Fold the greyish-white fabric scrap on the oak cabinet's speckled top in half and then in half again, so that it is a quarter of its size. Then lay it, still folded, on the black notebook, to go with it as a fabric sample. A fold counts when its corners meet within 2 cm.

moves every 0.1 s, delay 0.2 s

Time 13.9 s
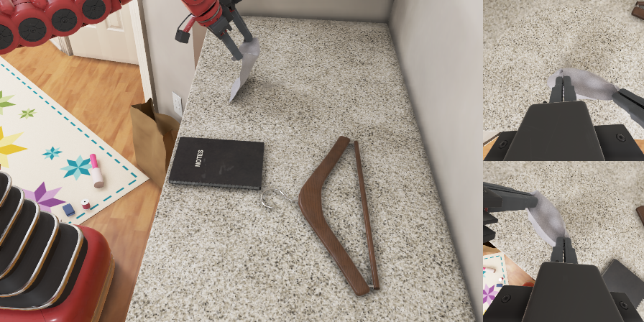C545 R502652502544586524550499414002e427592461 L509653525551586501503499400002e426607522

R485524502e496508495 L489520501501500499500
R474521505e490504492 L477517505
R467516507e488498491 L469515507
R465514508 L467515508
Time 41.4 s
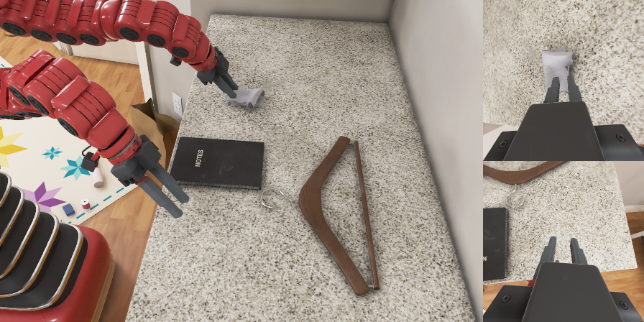C545 R475658385557581486475500403024e403623425 L498675498545584529484540410014e418621488

L513492515476504501500
L513494516477504501500
L512495514478504501500
L509496511484503500500
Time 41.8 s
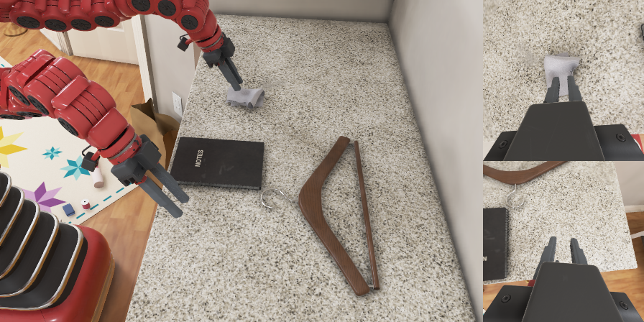C545 R475658385557581486475500403024e403623425 L501673502543590506479517404014e422617503

hold
hold
hold
hold
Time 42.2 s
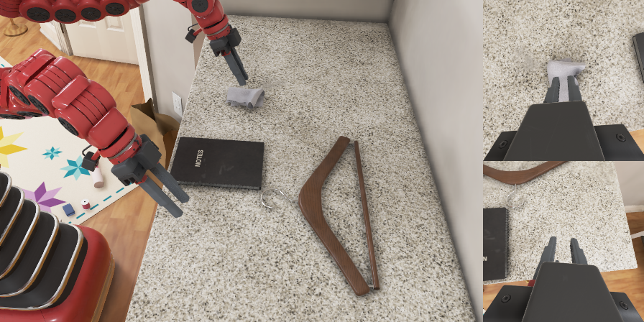C545 R475658385557581485475500403024e403623425 L504672505543590490476500403014e425615513

hold
L505506500
L511512500
L515519499
L514521499
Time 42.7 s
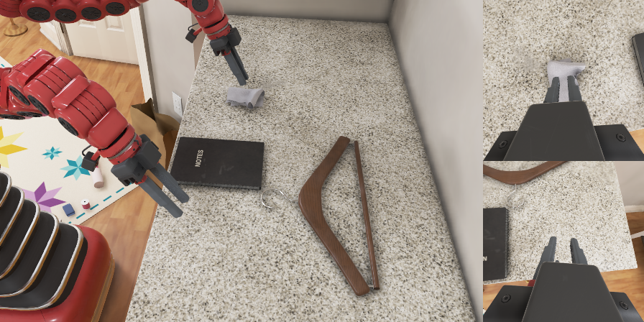C545 R475658385557581486475500403024e403623425 L505673505543590489476500403014e425615513

L510522498
L506523500
L504520499
L501516500
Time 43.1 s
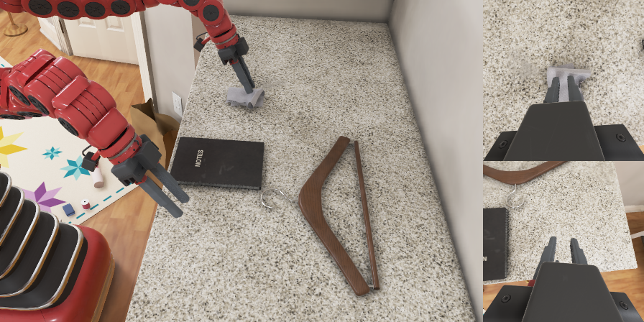C545 R475658385557581485475500403024e403623425 L509680505542590489476499403014e430614509

L493510501501499500500
L484506502500498500500
L473502503500496500500
L466500504500496500500
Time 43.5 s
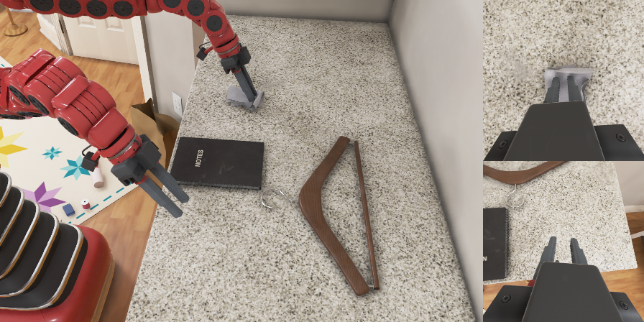C545 R475658385557581486475500403024e403623425 L510686505543590489476500403014e431615508

L461500504500495500500
L459500503500495500500
L458500502500496500500
L458500502499496501500
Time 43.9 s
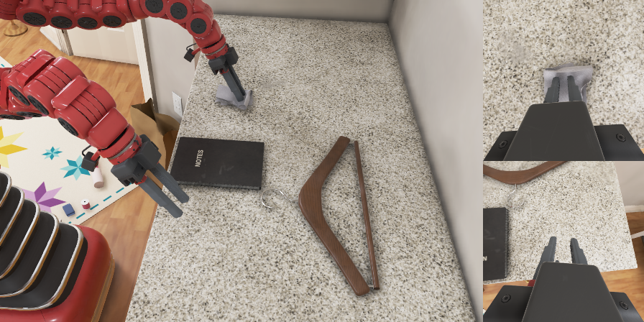C545 R475658385557581486475500403024e403623425 L501686506543590492481500402014e421624514

L457501503499496501500
L458500503499495501500
L459500503
L461501504
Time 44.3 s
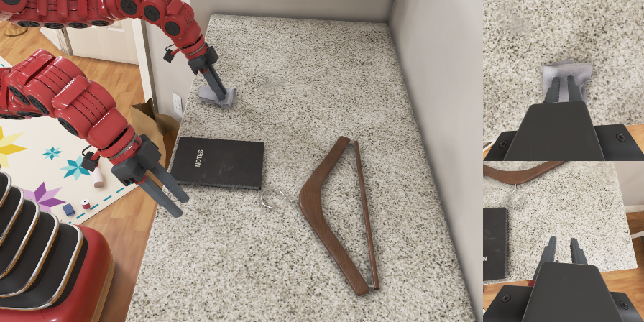C545 R475658385557581486475500403024e403623425 L488686507544589495486501401014e410629525

L466501503499499501500
L473499502498499501500e484507514
L482493501496497500500
L490487501493495499500
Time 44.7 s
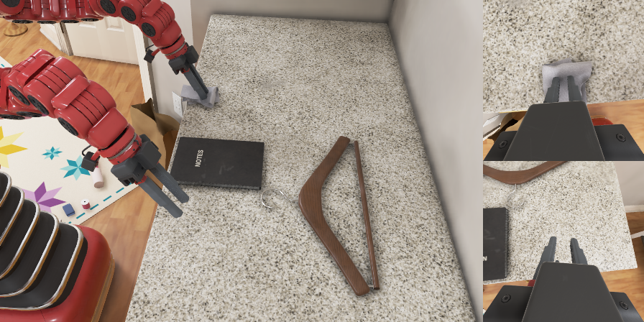C545 R475658385557581486475500403024e403623425 L476686508545589496490501401014e401630533

L493481501489491496500
L494478501485488495500
L492478501483486493500
L490479501482485493500
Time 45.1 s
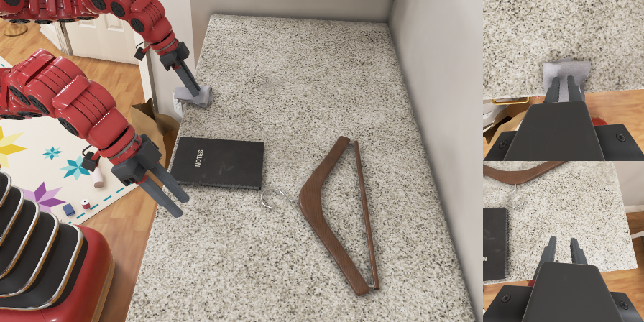C545 R475658385557581486475500403024e403623425 L471683508546588493494495400014e397631537

L488481502481485493500
L487481501481485492500
L486482500481485492500
L485483500481485492500
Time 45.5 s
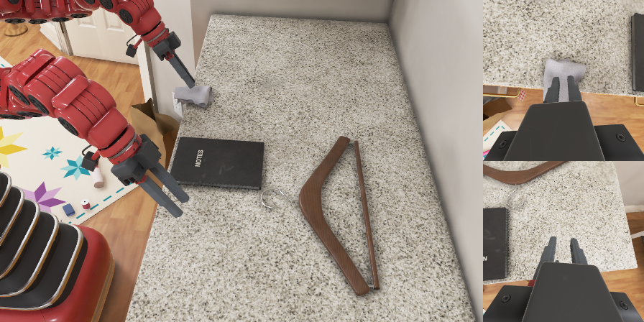C545 R475658385557581486475500403024e403623425 L468677508554583486509477403014e390633543

L482487500481485492500
L481489500480485492500
L480491500481485492500
L479494499480484492540
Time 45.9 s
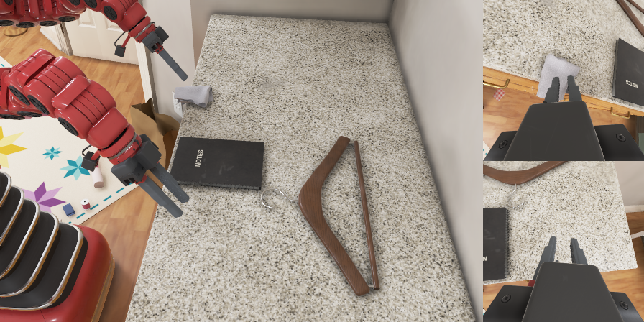C545 R475658385557581486475500403024e403623425 L464672508564574480522457413014e379638546

L479496499481484492540e454521489
L479500499481484492540
L480503498481485492539
L480507498481485492500
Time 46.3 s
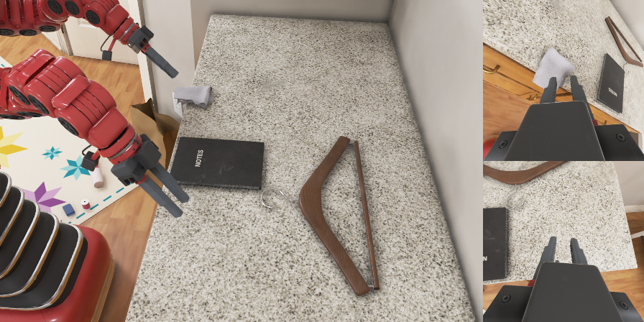C545 R475658385557581486475500403024e403623425 L457670508573564477532438428031e365645543

L482510497481485492500
L484512498481484491500
L487516497482484492500
L490518498482484492500
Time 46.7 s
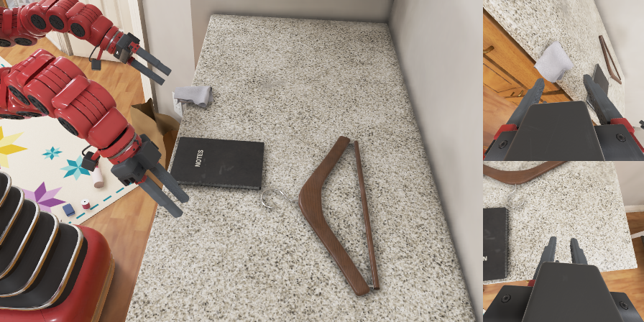C545 R475658385557581486475500403024e403623425 L451672507582553478536422449070e350652537

L494521498482485492500
L498521499482485492500
L501520498482485492500
L503520498483485493500
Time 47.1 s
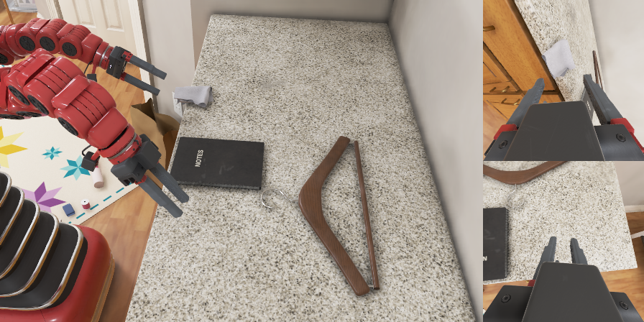C545 R475658385557581486475500403024e403623425 L448678506590541484536411472070e339660525

L503513497488489495500
hold
hold
hold
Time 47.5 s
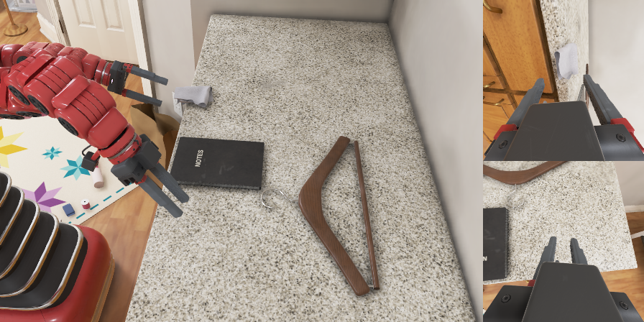C545 R475658385557581486475500403024e403623425 L449684506594532492532405495070e335665512

hold
L508501500
L518503499
L527505498
